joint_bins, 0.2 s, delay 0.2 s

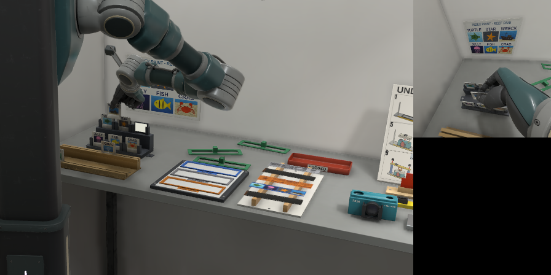R joints 38 44 -60 104 16 -53 109, 598 -80 160, 29 58 -76, 87 -50 -5, 0, tips 15 40 124, 17 53 126, 6 45 63, -10 42 56, -22 41 51. Torso joints 815. Base. Camera -1188 -323 651, 95 -2 -31, -1 -100 4

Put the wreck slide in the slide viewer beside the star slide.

129 135 129 116 141 143 116 0 128 128 128 128 128 128 128 128 128 128 128 128 128 128 128 128 128 128 128
